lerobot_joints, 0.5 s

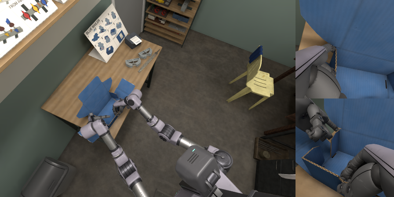R joints 63 -14 51 30 -87 0, 689 16 883, -31 45 -84, 87 49 -6, 0, tips 15 40 124, 21 53 125, 5 52 123, -11 49 121, -28 47 108. L joints 62 -7 59 16 -91 70, 743 106 913, 5 -80 -59, -69 -46 56, 96, tips 15 38 107, 29 -134 103, 5 -41 64, -11 -37 59, -27 -36 55. Torso joints 274. Base. Camera 349 163 1940, 25 -35 -90, -66 -74 10
{"right_j1.pos": 63.4, "right_j2.pos": -13.9, "right_j3.pos": 51.2, "right_j4.pos": 30.0, "right_j5.pos": -87.4, "right_j6.pos": 0.3, "right_grip.pos": 0, "right_thumb_x.pos": 15.4, "right_thumb_y.pos": 40.0, "right_thumb_z.pos": 123.7, "right_index_x.pos": 20.9, "right_index_y.pos": 52.6, "right_index_z.pos": 125.0, "right_middle_x.pos": 5.0, "right_middle_y.pos": 51.6, "right_middle_z.pos": 123.4, "right_ring_x.pos": -11.0, "right_ring_y.pos": 49.5, "right_ring_z.pos": 121.2, "right_little_x.pos": -28.1, "right_little_y.pos": 47.3, "right_little_z.pos": 108.5, "left_j1.pos": 61.9, "left_j2.pos": -6.6, "left_j3.pos": 59.1, "left_j4.pos": 15.9, "left_j5.pos": -90.7, "left_j6.pos": 70.0, "left_grip.pos": 100, "left_thumb_x.pos": 15.1, "left_thumb_y.pos": 37.6, "left_thumb_z.pos": 107.0, "left_index_x.pos": 29.3, "left_index_y.pos": -134.0, "left_index_z.pos": 102.8, "left_middle_x.pos": 5.0, "left_middle_y.pos": -41.2, "left_middle_z.pos": 64.4, "left_ring_x.pos": -11.2, "left_ring_y.pos": -37.2, "left_ring_z.pos": 59.0, "left_little_x.pos": -26.9, "left_little_y.pos": -36.4, "left_little_z.pos": 54.8, "t1.pos": 274.1, "forward.pos": 0.0, "left.pos": 0.0, "turn_left.pos": 0.0}

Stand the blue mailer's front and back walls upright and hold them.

{"right_j1.pos": 63.1, "right_j2.pos": -14.0, "right_j3.pos": 51.1, "right_j4.pos": 29.7, "right_j5.pos": -87.6, "right_j6.pos": 0.3, "right_grip.pos": 0, "right_thumb_x.pos": 21.4, "right_thumb_y.pos": 77.2, "right_thumb_z.pos": 102.6, "right_index_x.pos": 19.9, "right_index_y.pos": 35.1, "right_index_z.pos": 117.2, "right_middle_x.pos": 5.0, "right_middle_y.pos": 40.3, "right_middle_z.pos": 117.6, "right_ring_x.pos": -11.0, "right_ring_y.pos": 45.2, "right_ring_z.pos": 119.3, "right_little_x.pos": -28.7, "right_little_y.pos": 47.0, "right_little_z.pos": 108.4, "left_j1.pos": 54.8, "left_j2.pos": -8.6, "left_j3.pos": 69.8, "left_j4.pos": 10.7, "left_j5.pos": -89.9, "left_j6.pos": 57.1, "left_grip.pos": 100, "left_thumb_x.pos": 15.2, "left_thumb_y.pos": 37.8, "left_thumb_z.pos": 106.8, "left_index_x.pos": 29.3, "left_index_y.pos": -131.8, "left_index_z.pos": 104.5, "left_middle_x.pos": 5.0, "left_middle_y.pos": -41.2, "left_middle_z.pos": 63.8, "left_ring_x.pos": -10.8, "left_ring_y.pos": -37.4, "left_ring_z.pos": 59.0, "left_little_x.pos": -27.2, "left_little_y.pos": -36.4, "left_little_z.pos": 54.8, "t1.pos": 274.0, "forward.pos": 0.0, "left.pos": 0.1, "turn_left.pos": 0.0}
